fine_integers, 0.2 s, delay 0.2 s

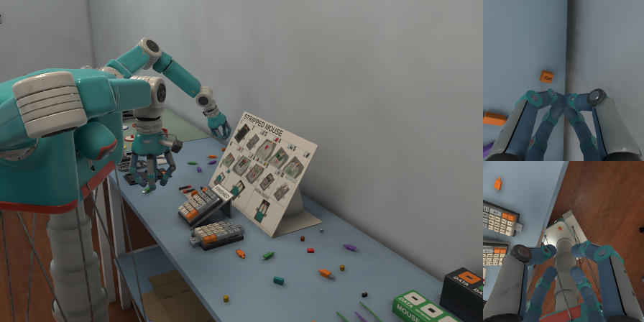R 335 -185 262, 1 -1 -100, -97 -24 -1, 29, tips 0 -21 123, 22 0 123, 0 21 123, -21 0 123. L 358 736 67, 35 27 -90, 6 95 31, 0, tips 0 6 118, 5 0 117, 0 -5 118, -5 0 117. Base. Camera 660 -1132 702, -11 92 -37, 99 12 1
33543,-18462,26180,24716,-19369,163,2906,0,-2125,12320,2158,0,12293,0,2121,12330,-2110,0,12307,35791,73608,6691,1676,27600,4247,0,0,586,11800,516,0,11743,0,-548,11825,-511,0,11747,0,0,0

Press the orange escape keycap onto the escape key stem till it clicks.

33530,-18466,26185,24715,-19370,161,2906,0,-2077,12321,2132,0,12284,0,2188,12294,-2103,0,12311,35793,73612,6684,1677,27603,4247,706,0,1198,12053,1065,0,12074,0,-918,12062,-1052,0,12058,-2,1,1
